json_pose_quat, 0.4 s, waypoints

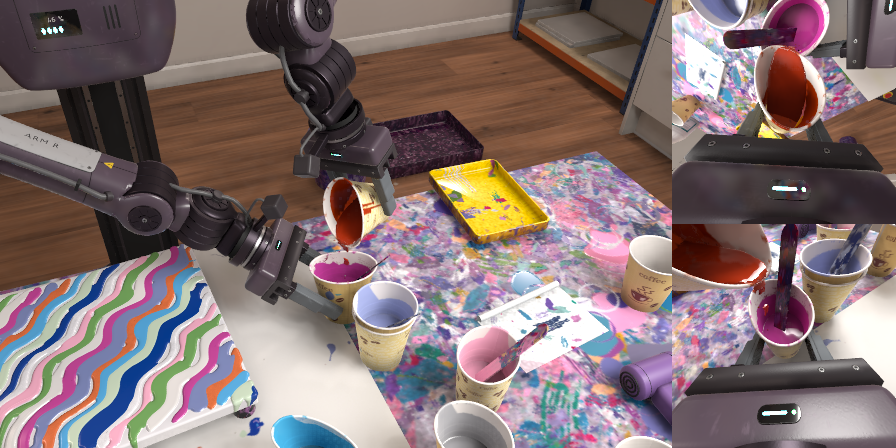R 550 251 36, 42 74 -53, 87 -50 0, 57. L 495 319 139, 3 31 -95, -78 -58 -22, 55. Camera 1119 35 669, -72 27 -64, 35 94 0
{"right": {"position": [0.550, 0.251, 0.036], "rotation": [0.244, -0.757, -0.436, -0.420], "gripper": 0.057}, "left": {"position": [0.495, 0.319, 0.139], "rotation": [0.149, -0.887, 0.433, 0.056], "gripper": 0.055}}

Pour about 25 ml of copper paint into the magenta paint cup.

{"right": {"rotation": [0.243, -0.757, -0.436, -0.421], "gripper": 0.052}, "left": {"position": [0.495, 0.318, 0.142], "rotation": [0.156, -0.886, 0.433, 0.066], "gripper": 0.050}}
